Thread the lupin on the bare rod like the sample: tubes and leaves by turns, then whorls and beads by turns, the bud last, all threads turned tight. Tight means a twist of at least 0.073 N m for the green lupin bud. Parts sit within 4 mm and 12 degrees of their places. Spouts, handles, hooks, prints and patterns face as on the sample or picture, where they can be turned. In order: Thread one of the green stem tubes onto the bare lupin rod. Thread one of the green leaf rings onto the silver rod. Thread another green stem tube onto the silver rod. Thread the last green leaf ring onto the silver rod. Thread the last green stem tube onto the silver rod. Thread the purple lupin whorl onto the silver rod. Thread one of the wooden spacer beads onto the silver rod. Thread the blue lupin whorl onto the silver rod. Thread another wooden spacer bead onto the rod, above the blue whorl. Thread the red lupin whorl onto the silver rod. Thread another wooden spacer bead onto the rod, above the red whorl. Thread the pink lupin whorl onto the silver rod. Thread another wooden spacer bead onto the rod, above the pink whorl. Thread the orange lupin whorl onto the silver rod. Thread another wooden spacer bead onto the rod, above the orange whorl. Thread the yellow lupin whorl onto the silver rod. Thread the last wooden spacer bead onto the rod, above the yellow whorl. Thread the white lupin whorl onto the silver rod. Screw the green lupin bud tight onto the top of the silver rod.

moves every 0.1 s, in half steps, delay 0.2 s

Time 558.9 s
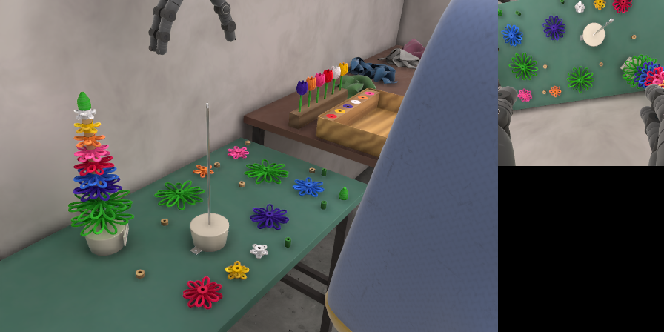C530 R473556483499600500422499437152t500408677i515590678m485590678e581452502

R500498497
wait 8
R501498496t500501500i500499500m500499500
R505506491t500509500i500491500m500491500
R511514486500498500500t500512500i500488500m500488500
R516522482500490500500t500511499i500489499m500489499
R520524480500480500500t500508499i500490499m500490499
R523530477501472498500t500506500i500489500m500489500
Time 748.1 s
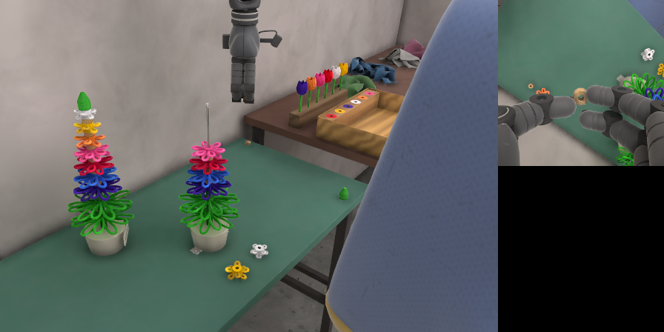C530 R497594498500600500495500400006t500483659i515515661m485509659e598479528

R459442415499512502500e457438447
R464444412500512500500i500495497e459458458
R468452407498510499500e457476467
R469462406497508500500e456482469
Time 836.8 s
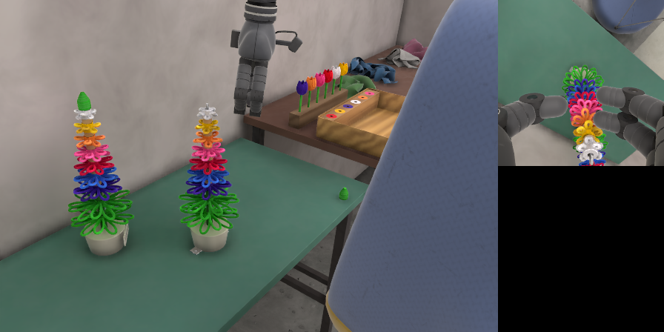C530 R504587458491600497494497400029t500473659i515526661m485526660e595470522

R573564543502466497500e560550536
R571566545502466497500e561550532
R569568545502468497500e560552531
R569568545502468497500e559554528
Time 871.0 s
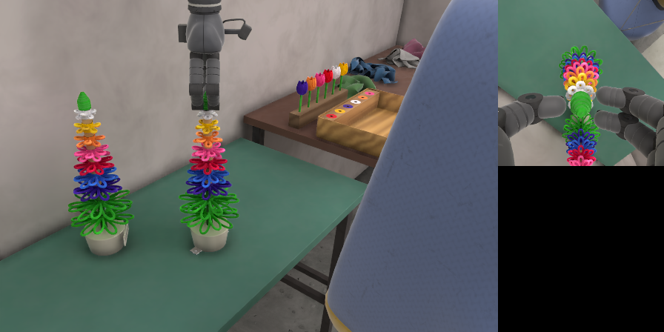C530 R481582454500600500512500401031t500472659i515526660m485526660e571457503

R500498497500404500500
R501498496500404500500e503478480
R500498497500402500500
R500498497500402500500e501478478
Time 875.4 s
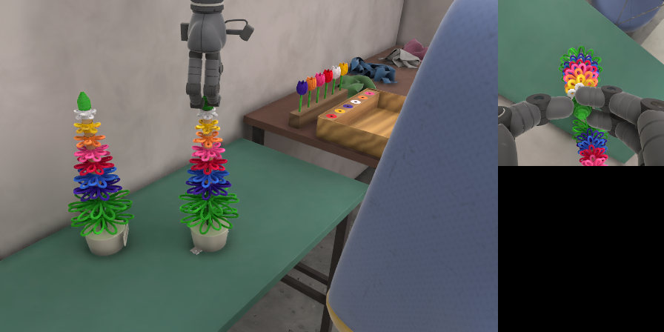C530 R481581454500600500488500401007t500481657i515503657m485517662e572458504

R493500500500496500500t500503499i500502501m500493497
R493500500500492500500t500499500i500501500m500500501
R491500498500492500500t500498500i500502500m500502500
Rt500496500i500503500m500503500
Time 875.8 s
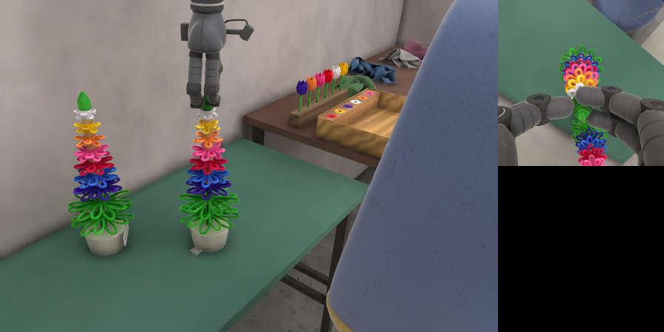C530 R481581454500600500490500400007t500481658i515503657m485517663e572458504

Rt500495500i500505500m500504499
Rt500491501i500516502m500508499
R492490497t500485503i500526503m500516498
R494480495t500484510i500536511m500519507e503486490
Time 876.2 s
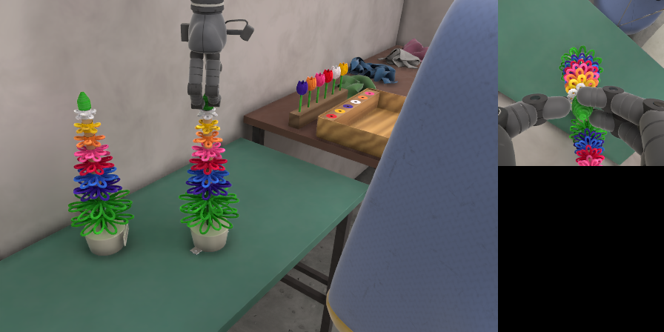C530 R481582455499600500492500400015t500476657i515505656m485521662e572458504

R495460494501498498500t500487510i500532510
R502438494501496498500t500494506i500516508m500507506
R508418493500490500500i500503504
R511406489500484500500e539454469
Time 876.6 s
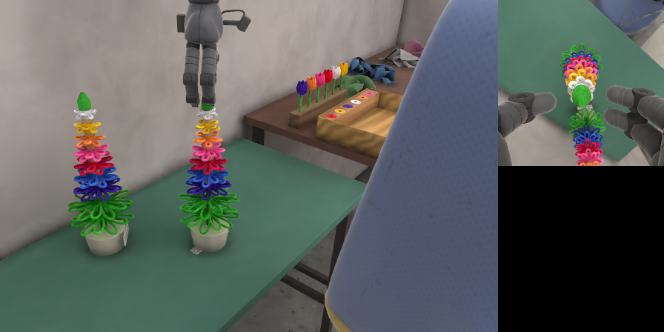C530 R480576454500600500493500400060t500458667i515541666m485541668e573455502

R523412477500478500500i500497501e541452466
R534426463500472497500e543458470
R539448459500470497500
R539472459500472500500
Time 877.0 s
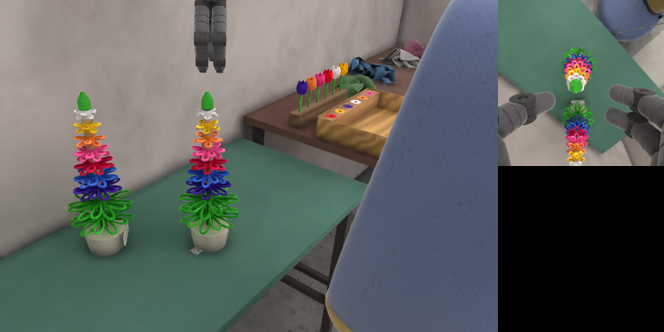C530 R485557451499600500507500400061t500458668i515541669m485541669e582445496

R534488466500478500500
R523496477500488497500
R511498486498494499500
R502498491
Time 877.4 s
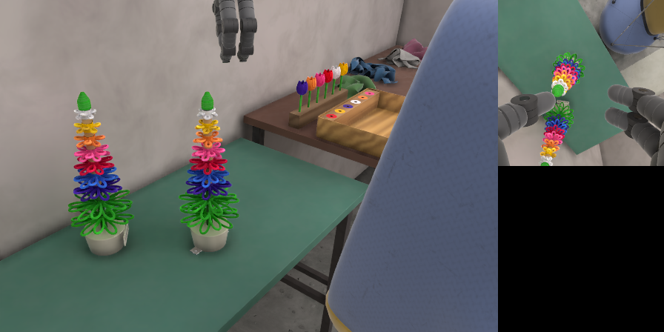C530 R493552444499600501526501403060t500458668i515541669m485541669e589440493

hold
hold
hold
hold
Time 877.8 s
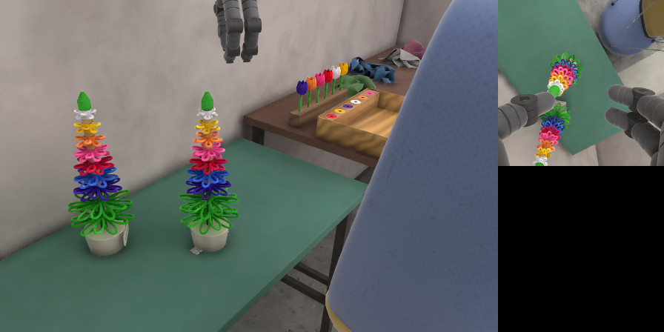C530 R493552443500600500527500404060t500458668i515541669m485541669e590440493

hold
hold
hold
hold
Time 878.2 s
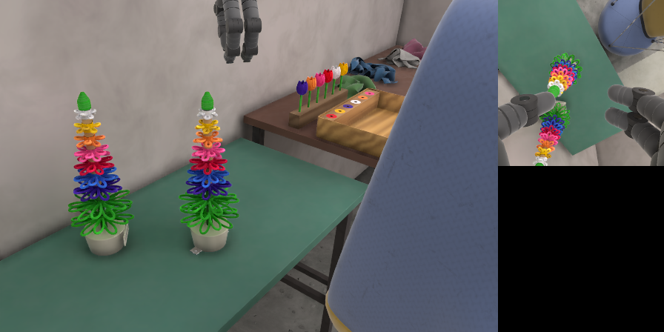C530 R493552443500600500527500404060t500458668i515541669m485541669e590440493

hold
hold
hold
hold
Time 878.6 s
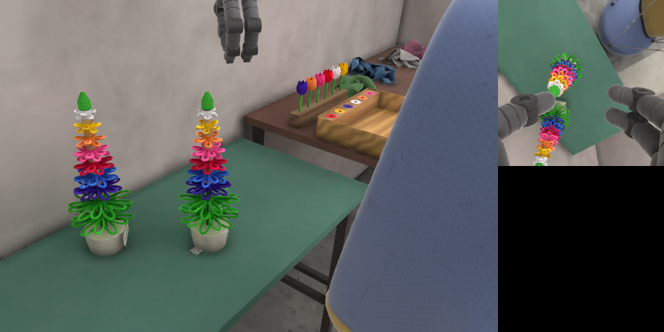C530 R493552443500600500527500404060t500458668i515541669m485541669e590440493

done
